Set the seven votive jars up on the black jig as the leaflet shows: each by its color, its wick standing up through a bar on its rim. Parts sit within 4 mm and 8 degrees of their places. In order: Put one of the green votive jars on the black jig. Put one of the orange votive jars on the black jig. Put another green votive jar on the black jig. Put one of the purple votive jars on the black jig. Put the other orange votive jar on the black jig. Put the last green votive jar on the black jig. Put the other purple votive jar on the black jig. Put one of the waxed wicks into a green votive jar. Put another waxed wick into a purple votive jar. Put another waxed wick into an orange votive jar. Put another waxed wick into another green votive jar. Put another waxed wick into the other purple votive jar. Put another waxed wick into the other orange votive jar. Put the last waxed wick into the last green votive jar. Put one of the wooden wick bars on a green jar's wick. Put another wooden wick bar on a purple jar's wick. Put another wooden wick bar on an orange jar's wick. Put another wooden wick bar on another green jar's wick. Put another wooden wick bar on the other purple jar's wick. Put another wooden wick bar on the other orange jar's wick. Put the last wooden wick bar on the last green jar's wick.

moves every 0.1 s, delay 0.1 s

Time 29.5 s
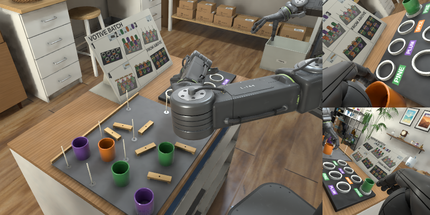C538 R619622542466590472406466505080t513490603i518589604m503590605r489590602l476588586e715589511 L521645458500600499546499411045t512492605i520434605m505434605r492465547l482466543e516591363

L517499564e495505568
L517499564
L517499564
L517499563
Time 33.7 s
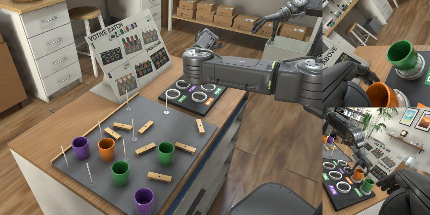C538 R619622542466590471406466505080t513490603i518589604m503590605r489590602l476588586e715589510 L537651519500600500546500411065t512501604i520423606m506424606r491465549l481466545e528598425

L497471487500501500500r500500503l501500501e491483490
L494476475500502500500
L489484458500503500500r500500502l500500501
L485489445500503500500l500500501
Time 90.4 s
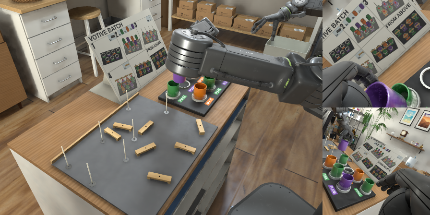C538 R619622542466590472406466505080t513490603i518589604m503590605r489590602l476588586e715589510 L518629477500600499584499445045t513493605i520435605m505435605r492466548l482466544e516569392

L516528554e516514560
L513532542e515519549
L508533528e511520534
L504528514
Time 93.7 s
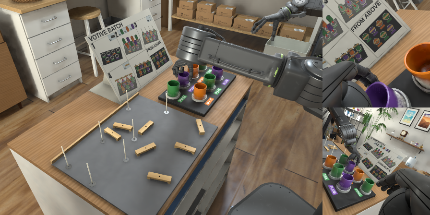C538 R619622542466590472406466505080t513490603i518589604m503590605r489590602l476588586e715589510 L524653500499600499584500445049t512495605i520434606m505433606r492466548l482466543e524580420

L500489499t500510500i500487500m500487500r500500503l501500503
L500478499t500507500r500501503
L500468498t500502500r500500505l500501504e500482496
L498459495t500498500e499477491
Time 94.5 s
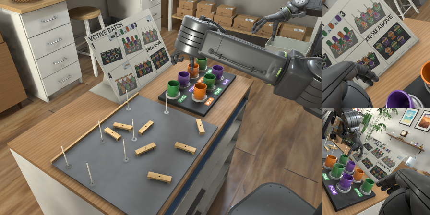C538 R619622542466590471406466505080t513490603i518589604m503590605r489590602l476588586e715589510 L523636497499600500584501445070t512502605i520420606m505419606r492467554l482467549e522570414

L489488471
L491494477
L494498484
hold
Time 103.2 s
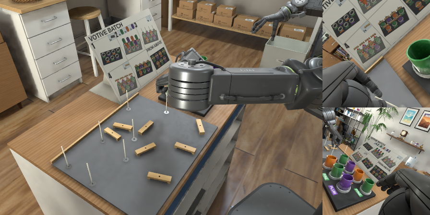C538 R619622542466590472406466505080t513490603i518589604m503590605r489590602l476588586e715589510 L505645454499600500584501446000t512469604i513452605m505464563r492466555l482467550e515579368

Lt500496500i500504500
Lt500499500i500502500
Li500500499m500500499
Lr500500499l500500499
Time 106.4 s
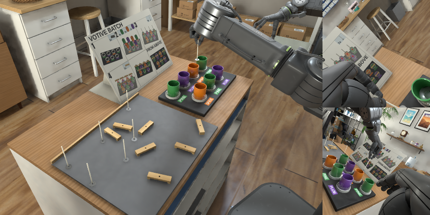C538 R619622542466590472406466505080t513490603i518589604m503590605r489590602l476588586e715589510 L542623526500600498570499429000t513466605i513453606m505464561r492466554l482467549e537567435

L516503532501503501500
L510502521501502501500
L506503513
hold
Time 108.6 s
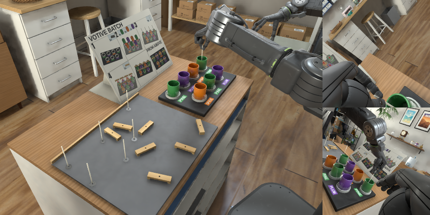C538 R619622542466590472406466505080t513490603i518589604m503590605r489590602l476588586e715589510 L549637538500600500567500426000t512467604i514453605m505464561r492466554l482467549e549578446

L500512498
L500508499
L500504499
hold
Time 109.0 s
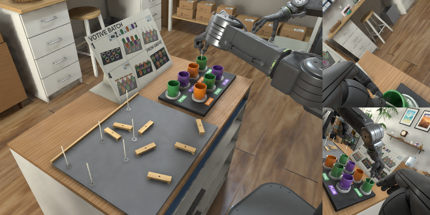C538 R619622542466590472406466505080t513490603i518589604m503590605r489590602l476588586e715589510 L549641538500600500567500426000t512466605i513453605m505464561r492466554l482467549e549581447

L500500498
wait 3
Lt500499500i500501500
Lt500501500i500501500
Li500499500
Lt500502500i500498500
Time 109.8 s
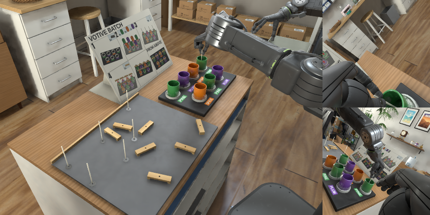C538 R619622542466590472406466505080t513490603i518589604m503590605r489590602l476588586e715589510 L549642537500600500567500426000t512467605i513453606m505464561r492466554l482467549e549581447

Lt500502500i500497500
Lt500504500i499496500
Lt500509500i499491500m500500501r500500501
Lt500514500i499487500l500500501
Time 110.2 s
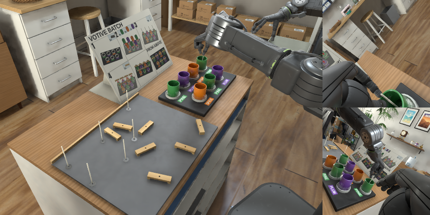C538 R619622542466590471406466505080t513490603i518589604m503590605r489590602l476588586e715589510 L549642537500600500567500426001t512470605i513450606m505464561r492466554l482467549e549581447

Lt501512500
hold
hold
Lt500501500
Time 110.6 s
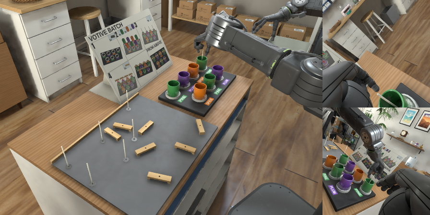C538 R619622542466590472406466505080t513490603i518589604m503590605r489590602l476588586e715589510 L549642537500600500567500426020t513483605i512438606m505464562r492466555l482467550e549581447

hold
hold
L500496498
L500492498e502493500
L500484498500500499500
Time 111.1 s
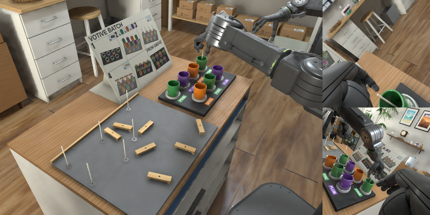C538 R619622542466590472406466505080t513490603i518589604m503590605r489590602l476588586e715589510 L549642537500600500567500426020t513484605i512438606m505464562r492466555l482467550e549581447

L500475498
L495472494
L487475486
L475481475
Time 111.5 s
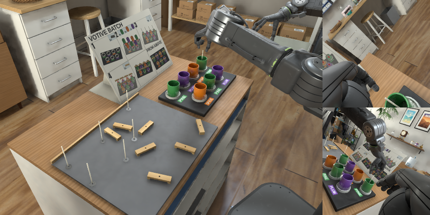C538 R619622542466590471406466505080t513490603i518589604m503590605r489590602l476588586e715589510 L549635537500600500567500426020t513484605i512438606m505464562r492466555l482467550e548577446

L464486464
L457490457e461487459
L453493452e461489455
L451495450e464491453
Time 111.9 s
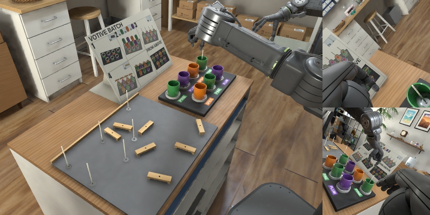C538 R619622542466590471406466505080t513490603i518589604m503590605r489590602l476588586e715589510 L539630528500600500567500426020t513484605i512437606m505464562r492466555l482467550e537572436

L451497450e467496451
L450498450e470500450
L450500450e474501450
L450500450e478501451
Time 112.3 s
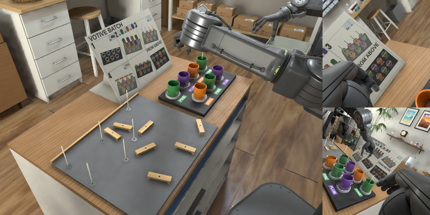C538 R619622542466590471406466505080t513490603i518589604m503590605r489590602l476588586e715589510 L522628512500600500567500426020t513484605i512437606m505464562r492466555l482467550e525570420

L450500450
L451500450
L451501450
L451502450500501500500
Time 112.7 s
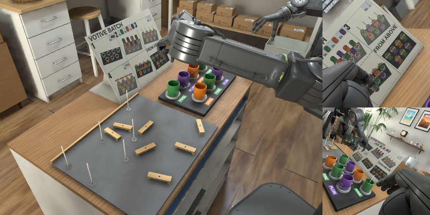C538 R619622542466590471406466505080t513490603i518589604m503590605r489590602l476588586e715589510 L505629495500600500567500426020t513484605i512437606m505464562r492466555l482467550e518571402

L451503450e493507457
L451504451e495508462
L451505451e497507466
L452507452
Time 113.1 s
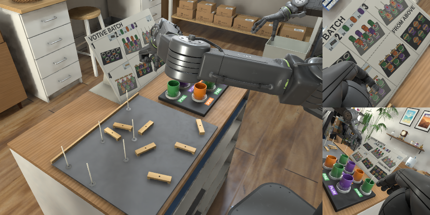C538 R619622542466590472406466505080t513490603i518589604m503590605r489590602l476588586e715589510 L488630479500600500566500425020t513484605i512437606m505464562r492466555l482467550e515574387

L455509454
L461511460
L469513468
L479513478
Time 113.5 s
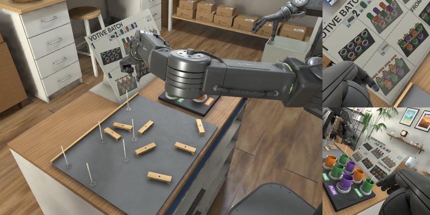C538 R619622542466590472406466505080t513490603i518589604m503590605r489590602l476588586e715589510 L472633464501600500566500425020t513484605i512437606m505464562r492466555l482467550e514577376

L488511487
L495508493
hold
hold
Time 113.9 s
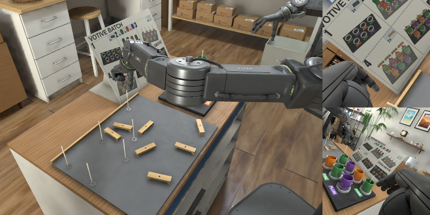C538 R619622542466590472406466505080t513490603i518589604m503590605r489590602l476588586e715589510 L467637458501600500567500425020t513484605i512437606m505464562r492466555l482467550e514579374

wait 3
L501499500
L502499501
hold
hold
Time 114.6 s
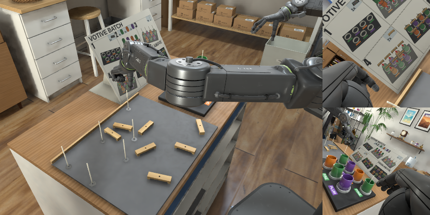C538 R619622542466590472406466505080t513490603i518589604m503590605r489590602l476588586e715589510 L467637458500600500567500425020t513484605i512437606m505464562r492466555l482467550e514580374

hold
hold
L500504499t500494500i500506500
L500510499500499501500
L500517499t500494500i500507500
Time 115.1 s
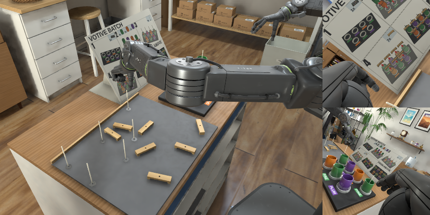C538 R619622542466590472406466505080t513490603i518589604m503590605r489590602l476588586e715589510 L467637458500600500567500425019t513483605i512439606m505464562r492466555l482467550e514580374

L501520499t500495500i500505500
L501517499t500498499i500503499
L501512499t500499500i500502500
L500506499t500499500i500501500
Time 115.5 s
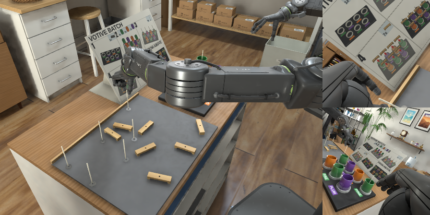C538 R619622542466590472406466505080t513490603i518589604m503590605r489590602l476588586e715589510 L467644458500600500567500426008t513476605i513446606m505464562r492466555l482467550e514582375

hold
hold
hold
Lt499497500i500504500
Lt500495500i501506500
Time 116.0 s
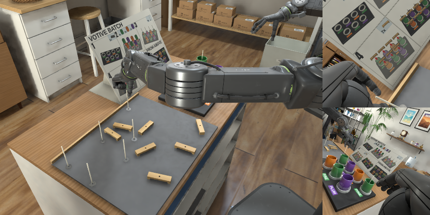C538 R619622542466590472406466505080t513490603i518589604m503590605r489590602l476588586e715589510 L466645458500600500567500426007t513475605i513447606m505464562r492466555l482467550e514582375

Lt500495500i501506500
Lt500495500i501506500
Lt500495500i501506500
Lt500495500
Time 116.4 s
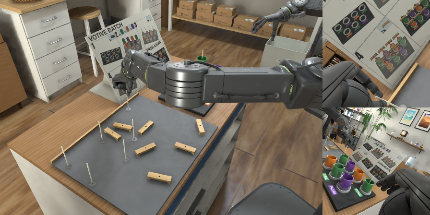C538 R619622542466590472406466505080t513490603i518589604m503590605r489590602l476588586e715589510 L466645458500600500567500426000t513470605i514453606m505464562r492466555l482467550e514582375

Lt500498499
Lr500500499l501500499
Lm500500499
hold
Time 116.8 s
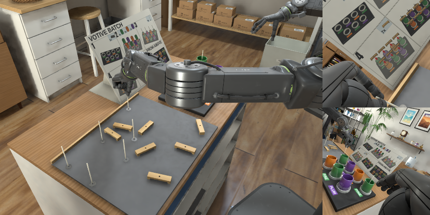C538 R619622542466590472406466505080t513490603i518589604m503590605r489590602l476588586e715589510 L466645458500600500567500426000t513469605i514456606m505464562r492466555l482467550e514582375

hold
L501496500e500496503
L501491500
L501481500
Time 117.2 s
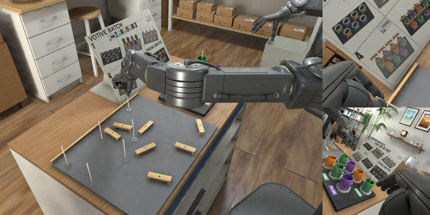C538 R619622542466590472406466505080t513490603i518589604m503590605r489590602l476588586e715589510 L466645458500600500567500426000t513469605i514457606m505464561r492466555l483467549e514582375

L502473500
L508469503
L517468508
L532471517
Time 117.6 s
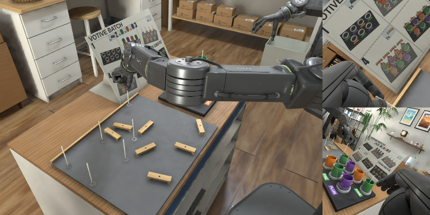C538 R619622542466590472406466505080t513490603i518589604m503590605r489590602l476588586e715589510 L467638459499600500567501426000t513469605i514457606m505464561r492466555l483467549e514579374

L544475525e501486508
L553479531e500486516
L557484533e500487522
L560488534e501486524
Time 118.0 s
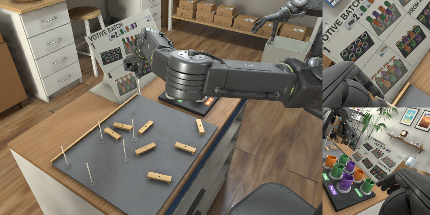C538 R619622542466590472406466505080t513490603i518589604m503590605r489590602l476588586e715589510 L480629466499600500567501426000t513469605i514457606m505464561r492466555l483467549e515575376

L560490534
L561492534
L560493534
L561495534e506489541
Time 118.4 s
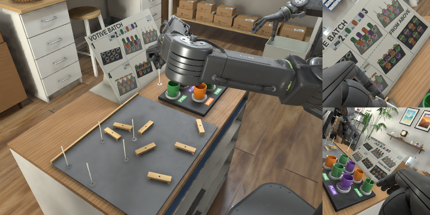C538 R619622542466590472406466505080t513490603i518589604m503590605r489590602l476588586e715589510 L500626478499600500567501426000t513469605i514457606m505464561r492466555l483467549e515571385

L561495535e509488545
L561496535e512488547
L560496534e515490549
L560497534e518492550
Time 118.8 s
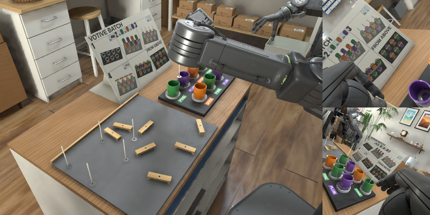C538 R619622542466590472406466505080t513490603i518589604m503590605r489590602l476588586e715589510 L520624490499600500567500426000t513469605i514457606m505464561r492466555l483467549e518567399

L560497534e521494551
L561498534e527489552
L560499534e533485551
L558499532e536486549
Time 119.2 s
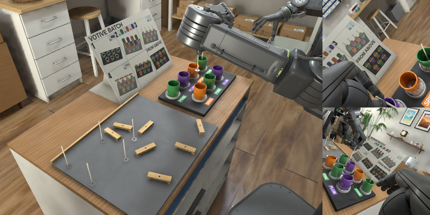C538 R619622542466590472406466505080t513490603i518589604m503590605r489590602l476588586e715589510 L541623501499600500567500426000t513469605i514457606m505464561r492466555l483467549e525564416

L554499530e539485544
L545499525e535489536
L534500519e528494527
L520503511
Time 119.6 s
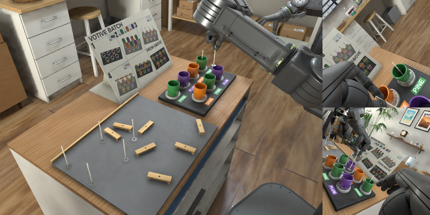C538 R619622542466590472406466505080t513490603i518589604m503590605r489590602l476588586e715589510 L559623512499600499567500426000t513469605i514457606m505464561r492466555l483467549e538559431

L509506504
hold
hold
hold
